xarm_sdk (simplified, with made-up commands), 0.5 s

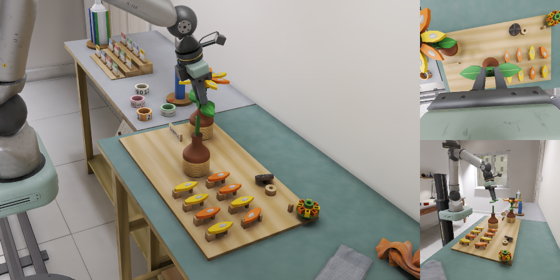R 523 -159 252, 28 -2 -96, -7 -100 0, 20. Base. Camera -49 -1157 816, 44 73 -52, 87 -49 5
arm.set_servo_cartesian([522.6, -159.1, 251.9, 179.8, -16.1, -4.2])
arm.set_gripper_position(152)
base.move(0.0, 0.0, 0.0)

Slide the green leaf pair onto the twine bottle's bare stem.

arm.set_servo_cartesian([515.4, -158.3, 235.0, 179.8, -15.9, -6.4])
arm.set_gripper_position(4)
base.move(-0.1, 0.0, 0.0)
